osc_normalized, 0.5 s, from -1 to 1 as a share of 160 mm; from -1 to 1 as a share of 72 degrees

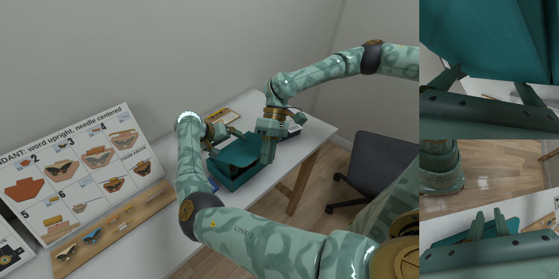R 399 41 948, -33 54 -78, 1 82 57, 22. L 566 41 888, -13 -65 -75, 54 59 -60, 110. Base. Camera 160 382 1430, 61 -39 -69, -61 -79 -10

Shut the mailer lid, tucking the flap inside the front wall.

[0.100, 0.012, -0.249, 0.003, -0.188, -0.131, 0.60, 0.000, 0.000, 0.000, 0.000, 0.000, 0.000, -1.00, 0.000, 0.000, 0.000]
